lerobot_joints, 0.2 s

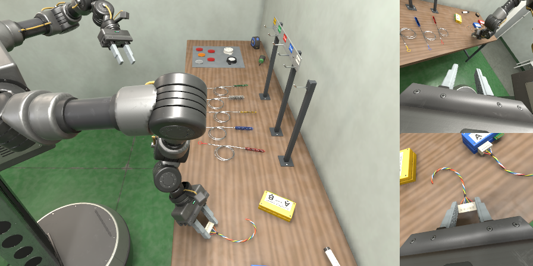R joints -64 132 8 126 -58 -46 49, 372 -583 816, 24 -60 -76, -92 -38 0, 39. L joints 80 30 -56 112 -63 16 -77, 469 0 1077, -9 -84 -54, -95 -10 31, 40. Torso joints 676. Camera 94 -852 1534, 48 56 -67, 77 -64 2
{"right_j1.pos": -63.8, "right_j2.pos": 132.1, "right_j3.pos": 8.2, "right_j4.pos": 125.9, "right_j5.pos": -58.2, "right_j6.pos": -45.6, "right_j7.pos": 49.3, "right_grip.pos": 36, "left_j1.pos": 79.5, "left_j2.pos": 30.3, "left_j3.pos": -56.1, "left_j4.pos": 112.0, "left_j5.pos": -63.4, "left_j6.pos": 16.0, "left_j7.pos": -76.6, "left_grip.pos": 36, "t1.pos": 675.9}

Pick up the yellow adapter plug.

{"right_j1.pos": -58.1, "right_j2.pos": 132.1, "right_j3.pos": 6.8, "right_j4.pos": 128.8, "right_j5.pos": -60.6, "right_j6.pos": -43.4, "right_j7.pos": 49.8, "right_grip.pos": 0, "left_j1.pos": 78.6, "left_j2.pos": 29.2, "left_j3.pos": -56.4, "left_j4.pos": 111.0, "left_j5.pos": -62.9, "left_j6.pos": 15.6, "left_j7.pos": -74.8, "left_grip.pos": 36, "t1.pos": 675.9}
